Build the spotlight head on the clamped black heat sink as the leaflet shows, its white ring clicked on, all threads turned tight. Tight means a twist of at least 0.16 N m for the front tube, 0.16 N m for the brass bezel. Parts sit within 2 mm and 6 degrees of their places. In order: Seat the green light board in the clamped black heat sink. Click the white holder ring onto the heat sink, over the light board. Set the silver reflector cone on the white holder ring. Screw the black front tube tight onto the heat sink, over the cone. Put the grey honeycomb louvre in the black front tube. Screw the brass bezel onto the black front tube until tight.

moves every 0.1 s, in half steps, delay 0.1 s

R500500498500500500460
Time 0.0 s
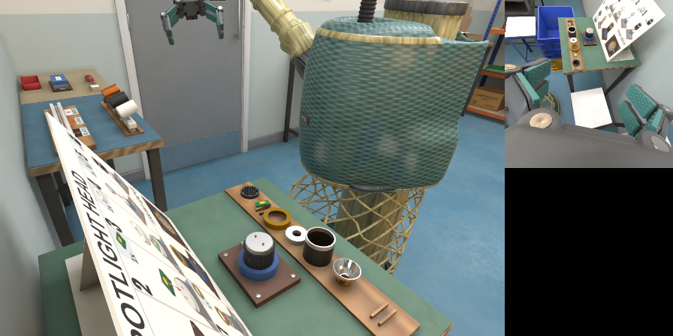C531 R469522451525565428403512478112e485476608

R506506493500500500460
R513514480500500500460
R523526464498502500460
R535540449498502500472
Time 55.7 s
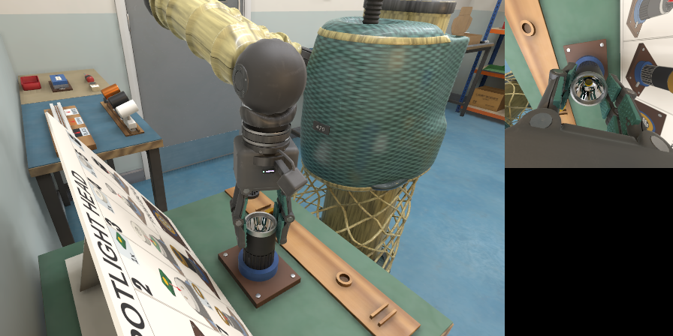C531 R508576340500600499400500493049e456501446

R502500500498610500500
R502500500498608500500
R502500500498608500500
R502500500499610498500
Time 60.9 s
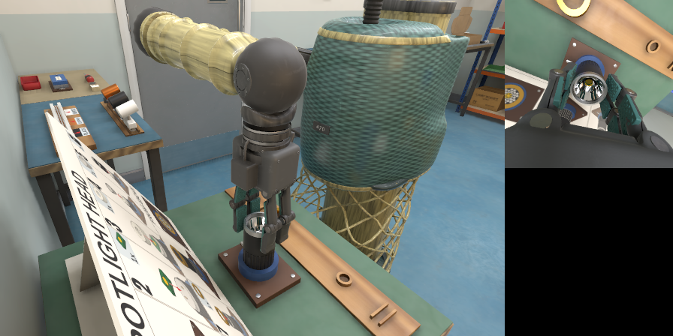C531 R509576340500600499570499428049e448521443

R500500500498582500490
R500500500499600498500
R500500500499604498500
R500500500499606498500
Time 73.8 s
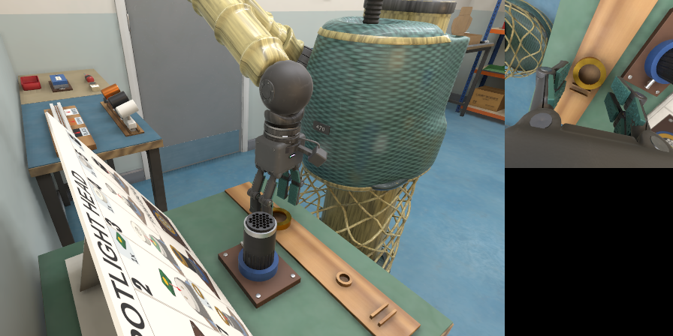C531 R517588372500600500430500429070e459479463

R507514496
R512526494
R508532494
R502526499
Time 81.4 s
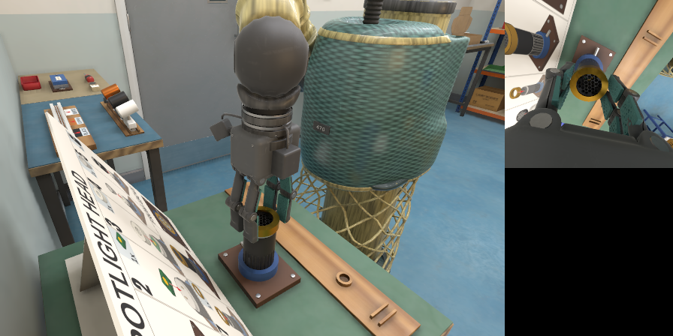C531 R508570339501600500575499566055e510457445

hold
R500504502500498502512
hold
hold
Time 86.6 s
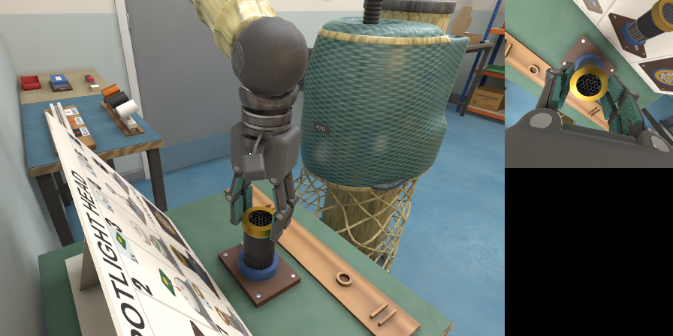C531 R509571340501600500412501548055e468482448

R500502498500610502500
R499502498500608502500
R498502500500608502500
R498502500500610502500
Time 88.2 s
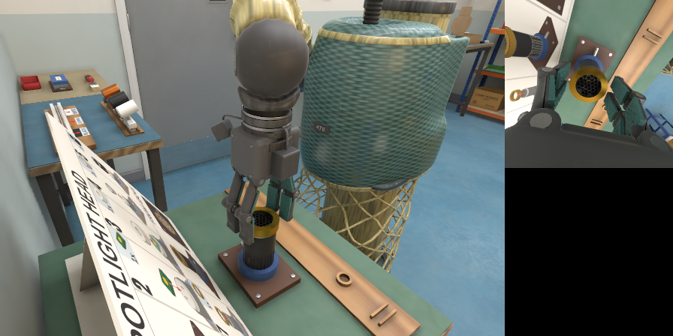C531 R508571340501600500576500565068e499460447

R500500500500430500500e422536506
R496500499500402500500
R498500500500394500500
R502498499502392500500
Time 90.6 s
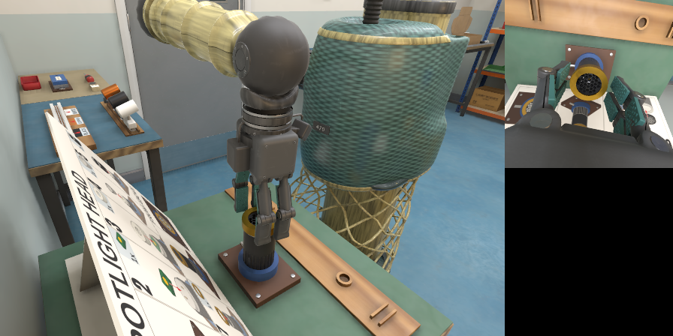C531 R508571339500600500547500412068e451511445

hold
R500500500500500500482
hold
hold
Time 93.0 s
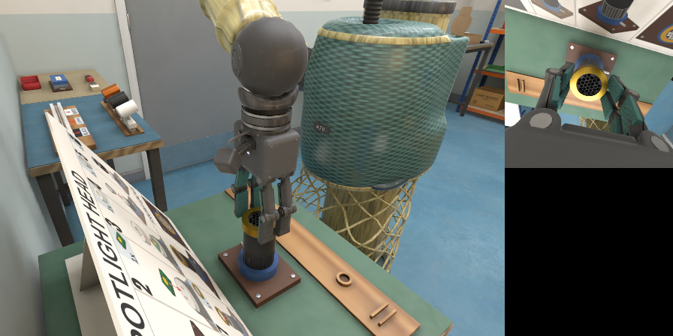C531 R509571340501600500455500589056e472478448

R498502500500610502500
R498502500500612502500
R500502500501610502500e578454494
R500502500501610502500
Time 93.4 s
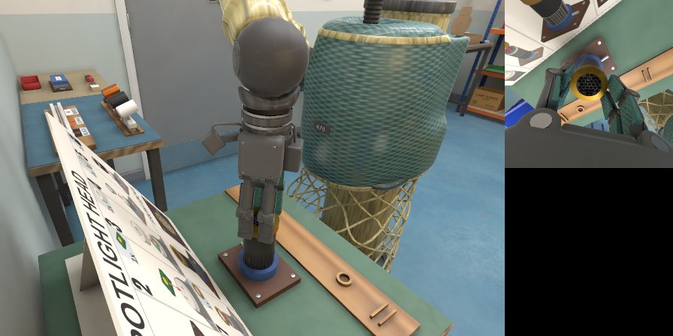C531 R509571339501600500535500594056e485468448

R500502502500586502500
R500502502500542502500
hold
hold
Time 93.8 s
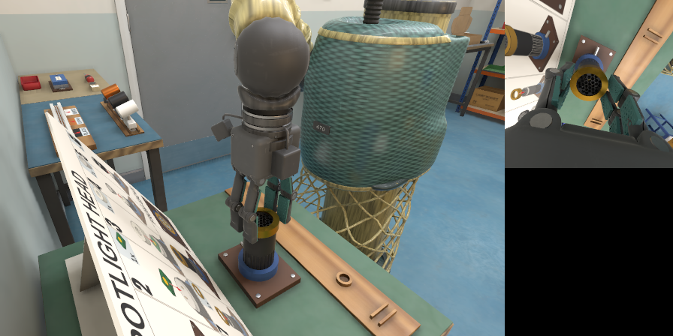C531 R509571339501600499576500565056e497461447

R500502502502498500512
hold
hold
R500498500500500502500
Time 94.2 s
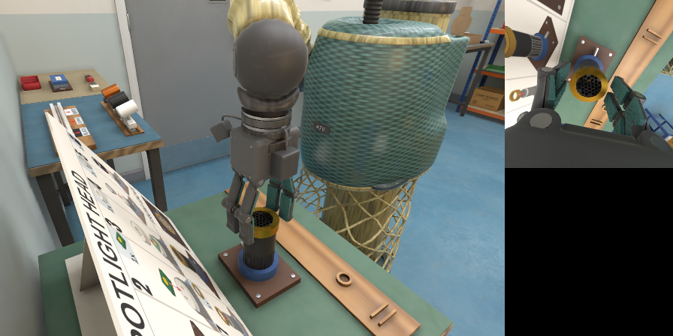C531 R508571340501600500575499566068e497461447

R500498500500492502500
R500500500500456500500
R500500500500418500500
R498500500500398500500
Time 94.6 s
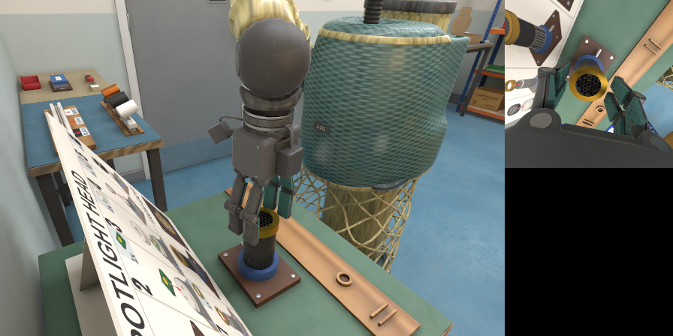C531 R509571340500600500559500581068e494462447

R500500500500394500500
R502500499502396499500
R500500498502398500500e449542500
R500500500500396500500
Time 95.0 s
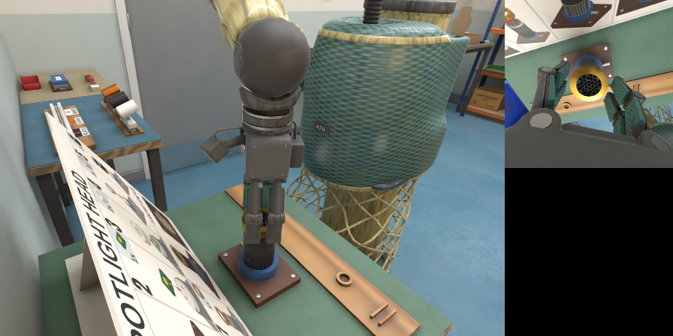C531 R508571339500600500484500599068e480471448

R500498500500396500500
R500500500502396500500
R500502500502396500500
R502500500502396499500
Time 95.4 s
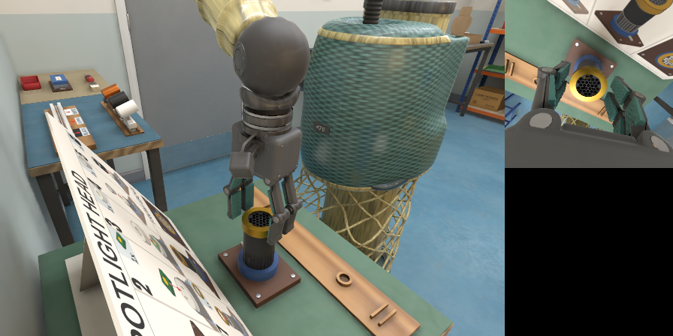C531 R508571339499600500418499558068e469481448

R500498500500396498500
R500500500500396500500
R502502500500396500500
R502500499502396500500
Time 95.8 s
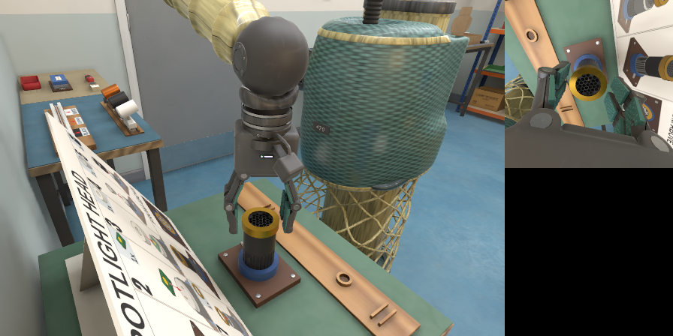C531 R508571340500600500401500483068e461491447

R500500498502396500500
R500500500500396500500
R500500502500396500500
R500500500500394500500
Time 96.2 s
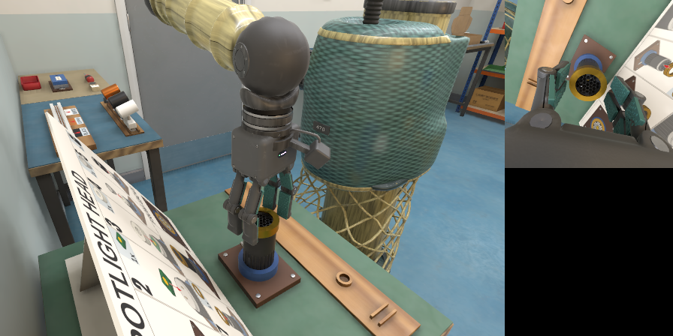C531 R508571339500600500442500418068e456500446

R500500498502396500500
R500500500502398500500
R502500500500396502500
R502500500500396500500
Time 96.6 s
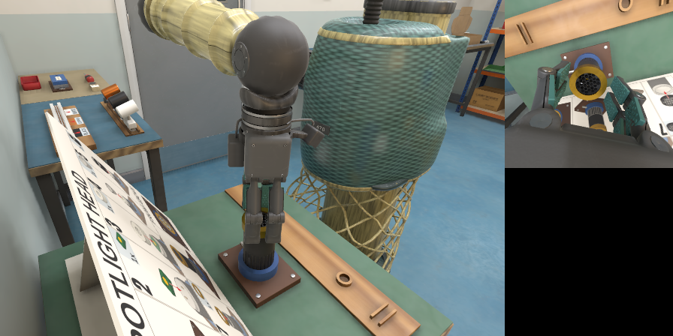C531 R508571340500600500518500402068e452508445

R500500500502404500500
R498500500502438500500
R500500500
hold
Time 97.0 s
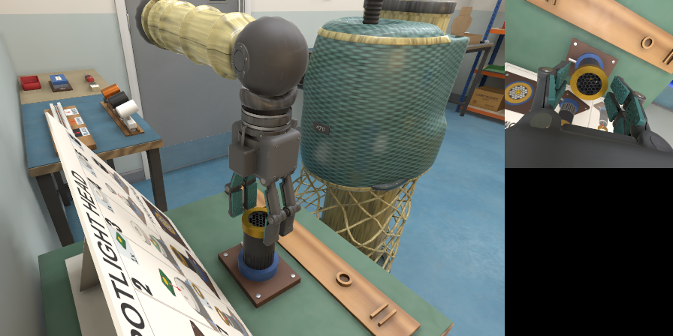C531 R508571339500600500568500426068e450514444

R502500500500500500482
hold
hold
hold
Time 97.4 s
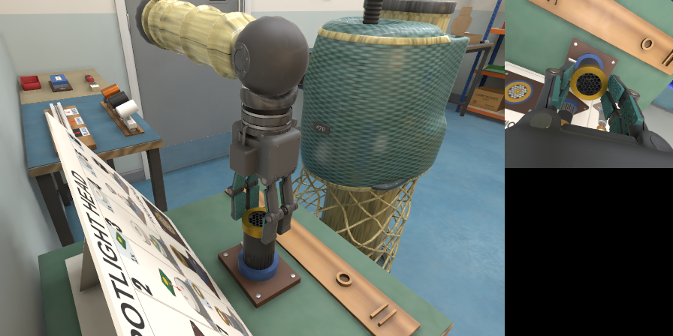C531 R508571340500600500568500427056e450514444

R500500500500508500500
R500500500498544500500
R500500500498584500490
R502500500498602500500
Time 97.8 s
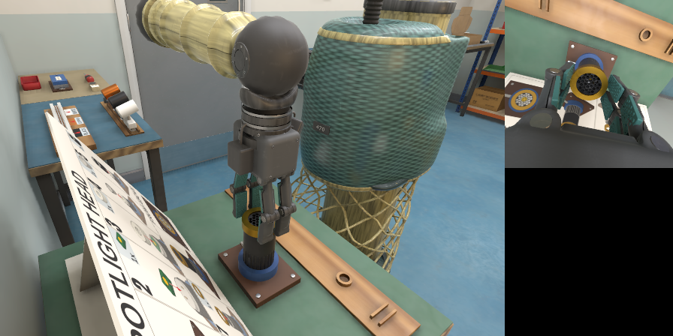C531 R508571340500600500549500413056e451513444

R502500500498602500500
R502500499498602500500
R502500499498604501500
R502500499498604501500
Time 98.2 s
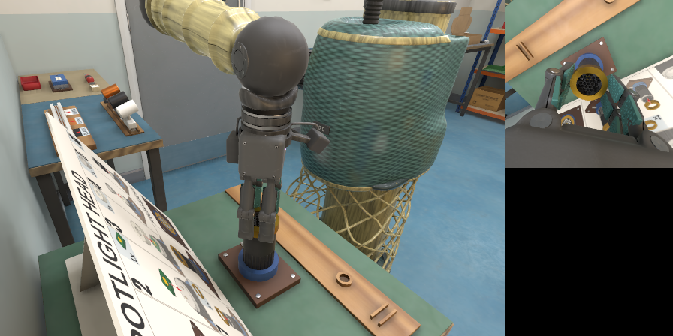C531 R508571340500600501474501404056e453506445

R500500498498602501500
R500500498498604501500
R500500498498608501500
R500500498498610501500
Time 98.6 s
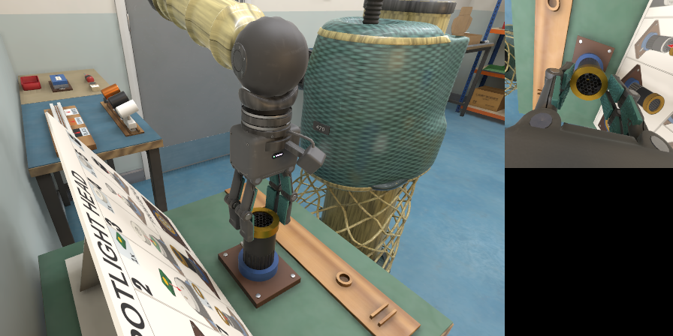C531 R508571340501600501413501451056e457498446

R501500496498610501500
R501500496498608501500e538446505
R501500496497608503500
R500500498499610504500
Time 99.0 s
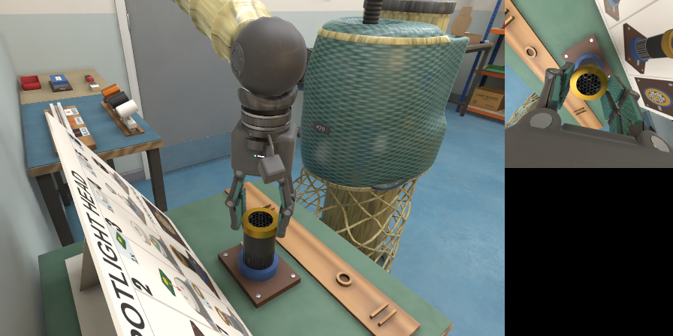C531 R508571340501600501405501531056e463489447

R499500498500610502500
R499500498500610502500
R499500498499610504500
R499500498500610502500
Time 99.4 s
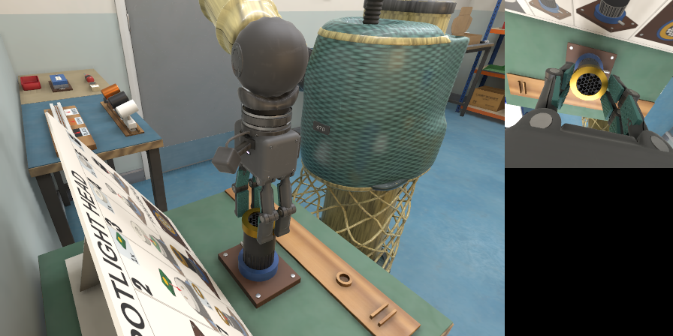C531 R509571340501600500458500591056e472478448

R499502498500610502500e566448497
R498502500500608502500
R498502500501610502500
R498502500501582502500
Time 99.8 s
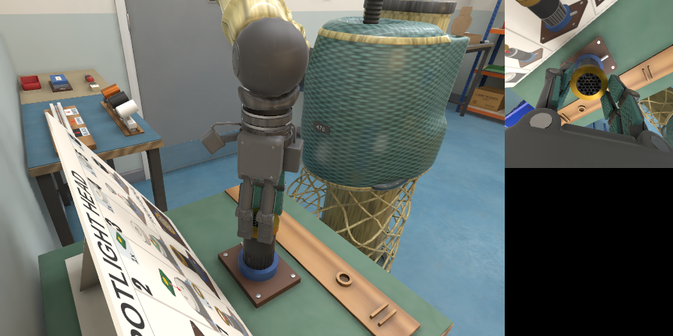C531 R509571339501600500537500593056e485468448

R500500502500540502500
R500500500500514502500
hold
R500500500500506500517
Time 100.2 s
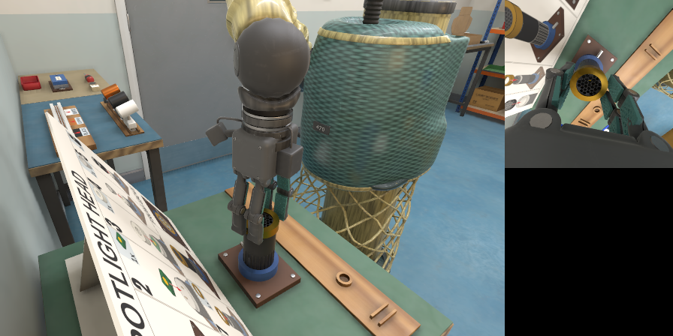C531 R508571339500600500560500580055e491464447

hold
hold
hold
hold
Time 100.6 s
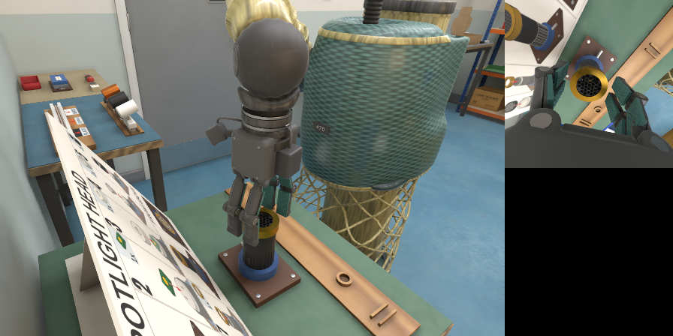C531 R508571340500600500561500579072e492464447

R501490502498500500500e492500506
R501474504e476502517
R500462508488500499500e467492537
R501458515476500496500e467472562
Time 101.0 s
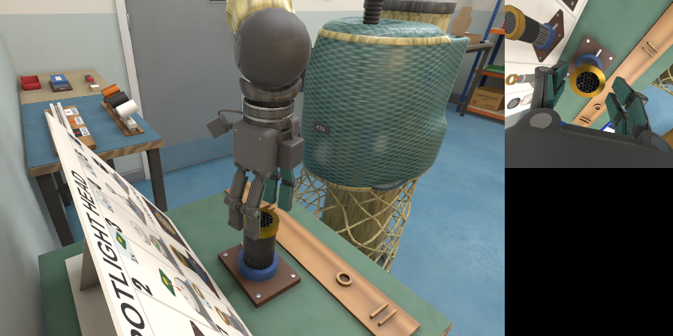C531 R509567340501600498561501579072e490464449

R507456524467500492500e471462581
R510456529463498491500e473460590
R509462533463498493500e475462591
R508464535463500493500e479464592
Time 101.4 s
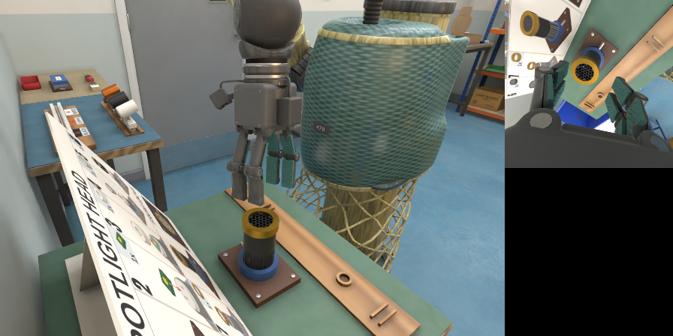C531 R510558345505596474561518577072e483457465

R508468537465500492500e485468589
R508472537467500492500e493472581
R507480530473500494500e499478566
R505486522481500495500
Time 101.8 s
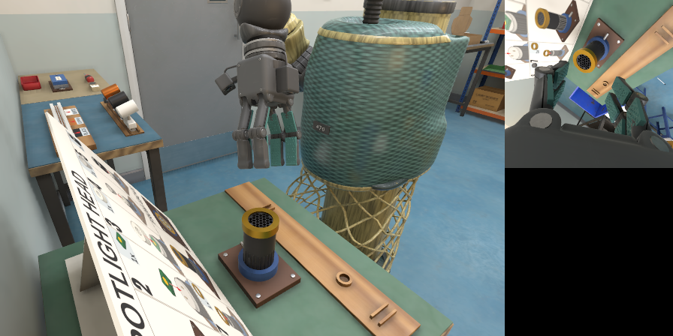C531 R512552353509586449563534570072e481449484

R504494511490500498500
R501498504
R500500500
hold
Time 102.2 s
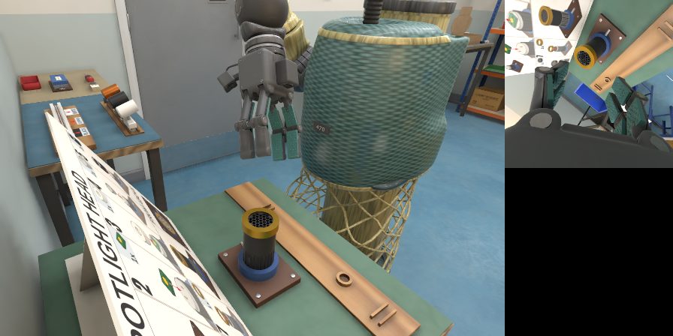C531 R512550355510582444564538567072e482447490

hold
hold
hold
hold
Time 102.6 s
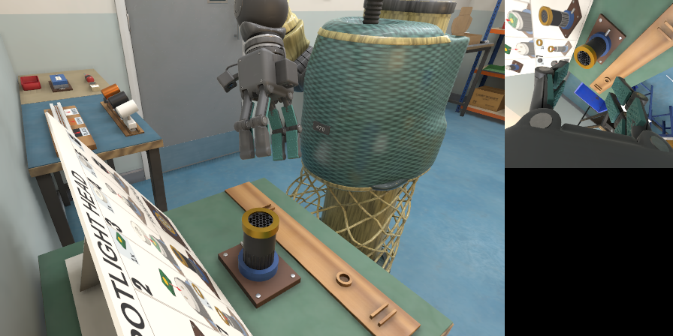C531 R512550355510582444564538567072e481447490

hold
hold
hold
hold
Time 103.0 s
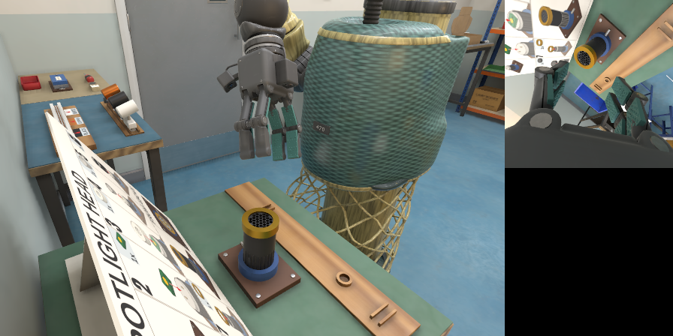C531 R512550355510582444564538567072e481447490

done
